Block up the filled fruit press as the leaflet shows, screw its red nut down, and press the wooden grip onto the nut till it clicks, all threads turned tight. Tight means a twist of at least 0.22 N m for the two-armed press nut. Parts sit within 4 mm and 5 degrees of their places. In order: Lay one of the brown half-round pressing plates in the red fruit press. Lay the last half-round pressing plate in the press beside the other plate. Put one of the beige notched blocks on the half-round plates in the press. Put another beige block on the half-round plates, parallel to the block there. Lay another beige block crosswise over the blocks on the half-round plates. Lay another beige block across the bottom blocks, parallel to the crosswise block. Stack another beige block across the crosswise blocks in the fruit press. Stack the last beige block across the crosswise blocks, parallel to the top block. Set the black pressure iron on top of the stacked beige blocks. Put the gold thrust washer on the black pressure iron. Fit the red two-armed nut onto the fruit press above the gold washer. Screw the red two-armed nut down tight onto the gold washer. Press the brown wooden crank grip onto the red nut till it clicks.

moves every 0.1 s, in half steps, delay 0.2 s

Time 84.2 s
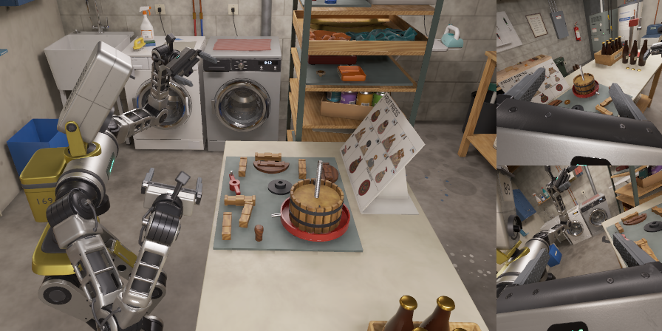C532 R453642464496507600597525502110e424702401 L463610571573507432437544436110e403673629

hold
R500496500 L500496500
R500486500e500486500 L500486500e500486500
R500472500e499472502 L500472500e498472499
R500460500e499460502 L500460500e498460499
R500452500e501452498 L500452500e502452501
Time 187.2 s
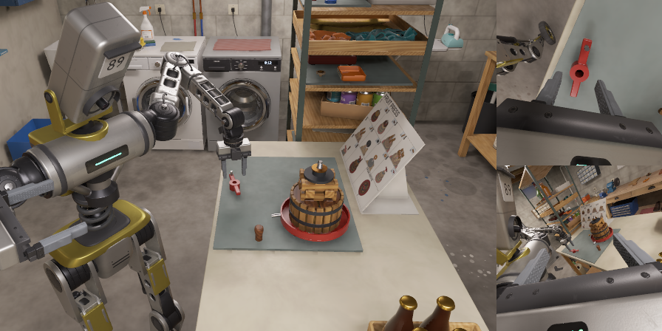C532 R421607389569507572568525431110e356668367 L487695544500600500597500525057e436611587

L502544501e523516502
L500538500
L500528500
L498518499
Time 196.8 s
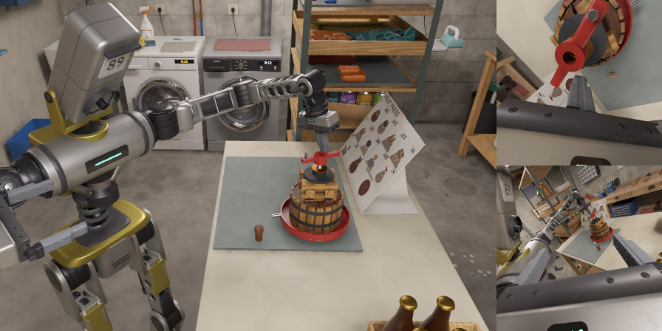C532 R421607389569507572568525431110e356668367 L557651508526597496434521573000e496625559

L519500418496482500500
L484502413496482500500
L447502426496482500500
L419500461496482500500
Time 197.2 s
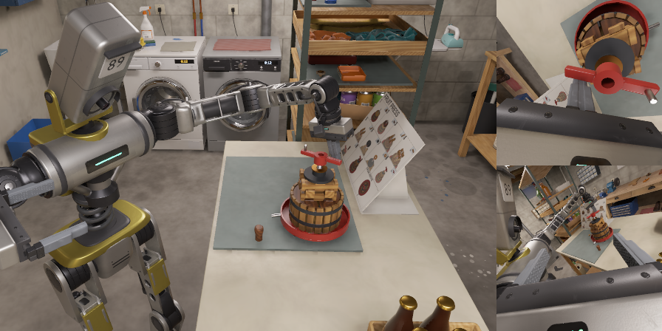C532 R422607389569507572568525431110e356668367 L561651491525597496424522560000e504624545

L410500499496480500500
L421502540495480502500
L441502572495482502500
L480502588495482502500
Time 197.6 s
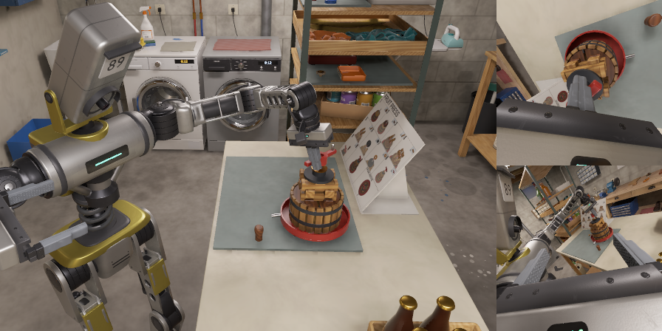C532 R422607389569507572568525431110e356668367 L545651488526596497417524550000e503625549

L519500589495482502500
L556502569495482502500
L582502542495482502500
L589502498495480502500
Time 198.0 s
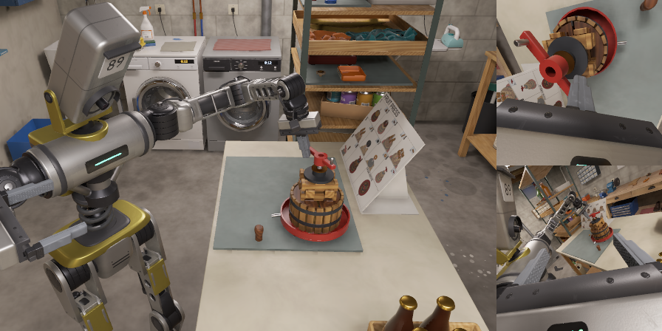C532 R421607389569507572568525431110e356668367 L544651506526596496410526536000e493625563

L582500459497480501500e548492432
L554500428498482499500e545488429
L519500409496482498500
L477500414495482497500
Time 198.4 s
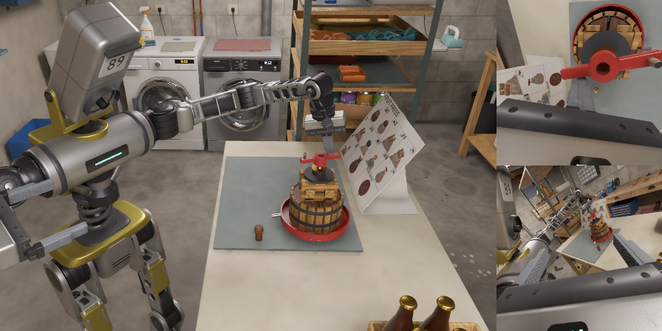C532 R422607389569507572568525431110e356668367 L563652501525597496405525520000e502624551

L442500428494482499500
L418502463496482500500
L408502502496480500500
L422502542495480502500
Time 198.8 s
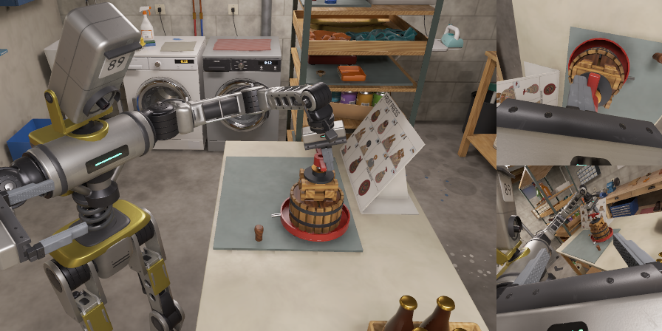C532 R422607389569507572568525431110e356668367 L555652486526597496404526508000e504624545

L446502576495482502500
L485502591495482502500
L524500589495482502500
L559500566496482503500
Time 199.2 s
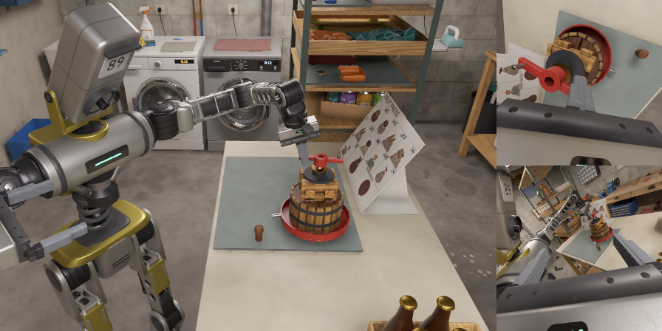C532 R421607389569507572568525431110e356668367 L540652497526596496404526493000e497625558

L585502536496480503500
L590502492496480500500
L582502455496482500500
L549502426496482498500e545492429
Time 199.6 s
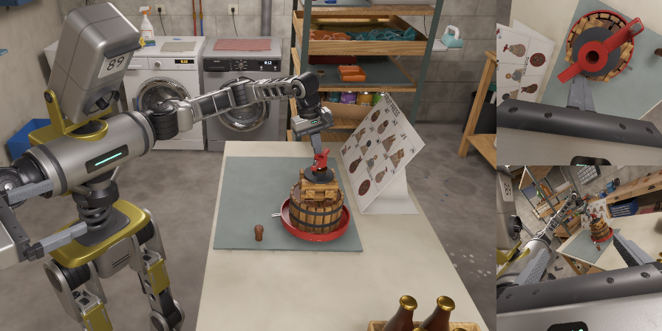C532 R421607389569507572568525431110e356668367 L554653509525597496406524477000e494626562

L513500409496482498500
L473500414496482498500
L438500430496482500500
L429500464494482499500
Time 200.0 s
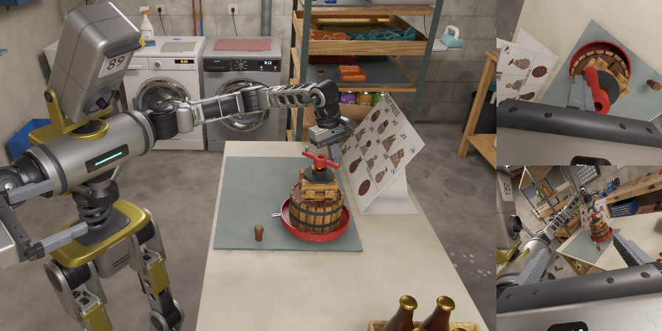C532 R422607389569507572568525431110e356668367 L562653493525597497410522464000e503625547

L434502495494482499500
L450502512495482502500
L468500516495482502500
L484500510496488503500
